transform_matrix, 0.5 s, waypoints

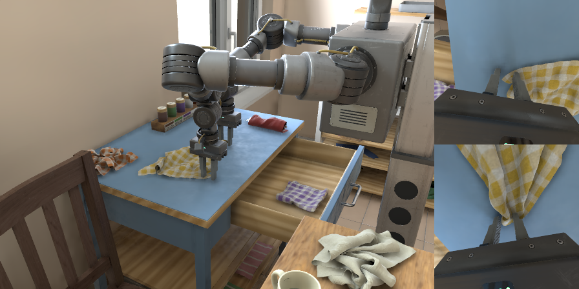R 520 25 776, 0 0 -100, 100 1 0, 27. L 445 274 775, 0 1 -100, 100 0 0, 27. Base. Camera -115 1179 1385, 46 -78 -43, -87 -50 -1
right matrix: -0.011 1.000 -0.004 0.520 1.000 0.011 0.000 0.025 0.000 -0.004 -1.000 0.776; gripper: 0.027
left matrix: -0.004 1.000 -0.003 0.445 1.000 0.004 0.006 0.274 0.006 -0.003 -1.000 0.775; gripper: 0.027
base: 0.000 0.000 0.000

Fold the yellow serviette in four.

right matrix: -0.011 1.000 -0.001 0.520 1.000 0.011 0.001 0.025 0.001 -0.001 -1.000 0.774
left matrix: -0.005 1.000 -0.001 0.445 1.000 0.005 0.006 0.274 0.006 -0.001 -1.000 0.773
